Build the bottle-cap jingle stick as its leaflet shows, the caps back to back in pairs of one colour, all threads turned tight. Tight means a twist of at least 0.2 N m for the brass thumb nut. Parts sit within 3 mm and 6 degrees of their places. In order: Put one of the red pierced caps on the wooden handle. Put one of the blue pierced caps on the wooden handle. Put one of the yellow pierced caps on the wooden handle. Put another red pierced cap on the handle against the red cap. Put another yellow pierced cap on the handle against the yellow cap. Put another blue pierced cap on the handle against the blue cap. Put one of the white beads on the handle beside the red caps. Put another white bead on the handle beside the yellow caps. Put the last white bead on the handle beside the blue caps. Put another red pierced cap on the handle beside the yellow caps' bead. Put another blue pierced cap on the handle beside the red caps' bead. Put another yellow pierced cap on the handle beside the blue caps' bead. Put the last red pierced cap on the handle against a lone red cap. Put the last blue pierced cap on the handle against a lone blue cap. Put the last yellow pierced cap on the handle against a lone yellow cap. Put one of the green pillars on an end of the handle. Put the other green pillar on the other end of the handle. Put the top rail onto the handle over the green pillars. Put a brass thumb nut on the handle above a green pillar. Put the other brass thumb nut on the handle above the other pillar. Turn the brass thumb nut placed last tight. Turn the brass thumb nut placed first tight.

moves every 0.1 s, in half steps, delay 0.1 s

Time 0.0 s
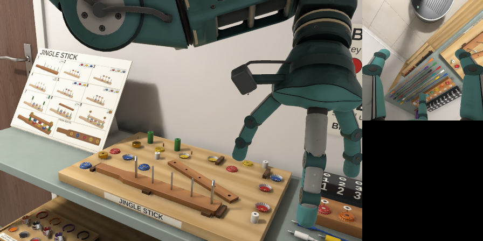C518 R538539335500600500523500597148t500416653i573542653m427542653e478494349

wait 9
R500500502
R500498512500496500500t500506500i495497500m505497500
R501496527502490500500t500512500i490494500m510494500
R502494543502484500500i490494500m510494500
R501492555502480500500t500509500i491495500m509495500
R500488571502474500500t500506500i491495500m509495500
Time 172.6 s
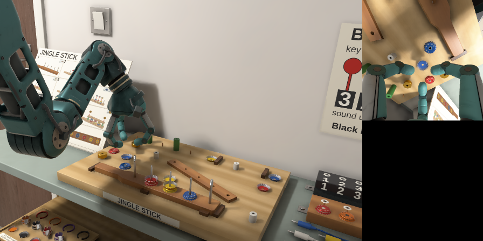C518 R467582444500600500400500507037t500473637i523513636m477513636e436551386

R500516498
hold
hold
hold
R502510498
R503520496
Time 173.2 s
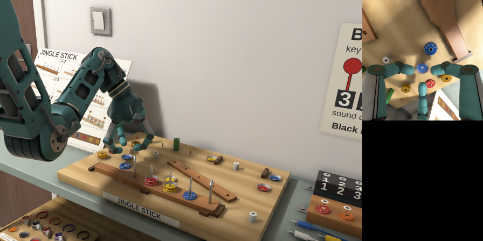C518 R467585443500600500400500507037t500473637i523513636m477513636e435552385

R501524496
R500524498
R500518500
R500512500
hold
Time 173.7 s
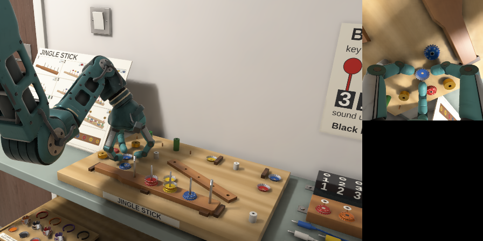C518 R468590443500600500400500507037t500473637i523513636m477513636e435553383

hold
hold
Rt500506500i496498500m504498500
hold
Ri496498500
Rt500503500i496498500m504498500
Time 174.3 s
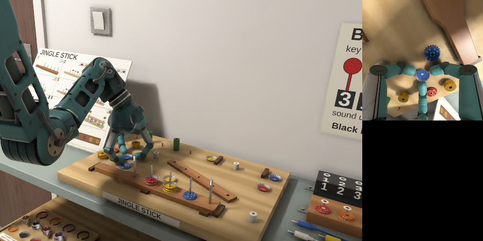C518 R468591443500600500400500507030t500478637i520512636m480512636e435553383

Rt500498500i496498500m500500501
Ri496498500
Rt500500499i499500499m501499499
Rt500503499i497498498m504498498
Rt500504498i497498497m505497497
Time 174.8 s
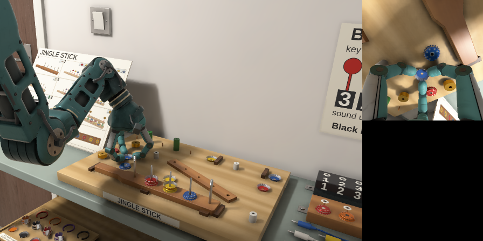C518 R468590443500600500400500507026t500478636i517510636m481511636e435553383

Ri497498498
R500500500
R500498500t500503499i496498498m505497498
R500488500
R500472500
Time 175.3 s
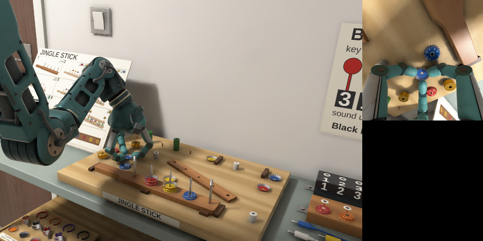C518 R468590443500600500400500507025t500479636i517510636m482511636e435553383

R511454488
R526440471
R545444450
R561458433
R567474422i495497497
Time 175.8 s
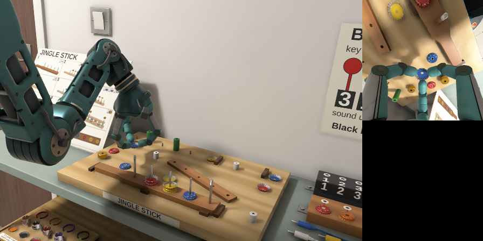C518 R476577433500600501400500507024t500479636i517510636m482511636e439553381

R569480420i496498497m504498497
R569482422
R569484422
R569484422m505498498
R569484422
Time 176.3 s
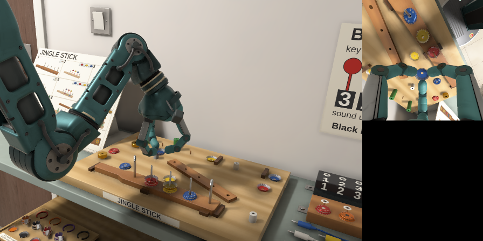C518 R494572412500600501400500507025t500479636i517510636m482511636e444555373

R566486428
R555490438
R540494455
R524500474
R513504486
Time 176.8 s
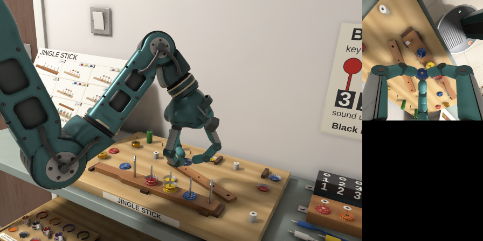C518 R507570398500600501400500507024t500479636i517510636m482511636e449554369

R506504493
R503502496
hold
R500500498m505499497
hold
R500500500m505499497
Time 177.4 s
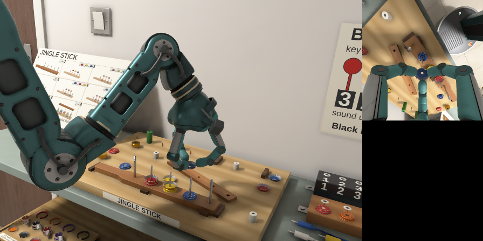C518 R508570397500600500400500507024t500479636i517510636m482511636e449555368

Rm505499497
Rm505499498
Rm505499498
Rm505499498
R503508495m505499497
R507520485m505499497
